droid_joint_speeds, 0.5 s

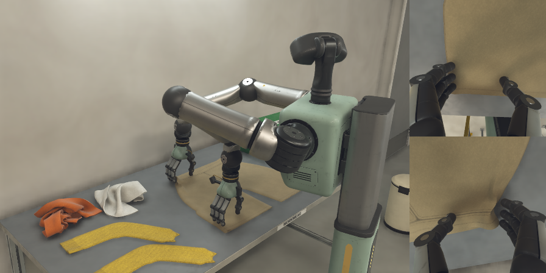R joints 98 9 -122 58 -65 23 75, 663 -113 33, 1 3 -100, 38 92 3, 84, tips 0 -51 145, 23 50 147, 0 50 147, -23 50 147. L joints 110 13 -124 133 -56 -5 -83, 328 72 27, 1 1 -100, -29 -96 -1, 84, tips 0 51 145, 23 -50 147, 0 -50 147, -23 -50 147. Torso joints 685. Base. Camera -264 1267 814, 48 -81 -34, -86 -51 2

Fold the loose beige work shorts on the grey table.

[-0.04, -0.01, -0.01, -0.03, 0.02, -0.01, -0.01, 0.33, 0.000, 0.000, 0.000, 0.000, 0.000, 0.000, 0.000, 0.000, 0.000, 0.000, 0.000, 0.000, -0.03, -0.01, -0.02, -0.02, 0.01, -0.03, -0.02, 0.34, 0.000, 0.000, 0.000, 0.000, 0.000, 0.000, 0.000, 0.000, 0.000, 0.000, 0.000, 0.000, 0.000, 0.000, 0.000, 0.000]
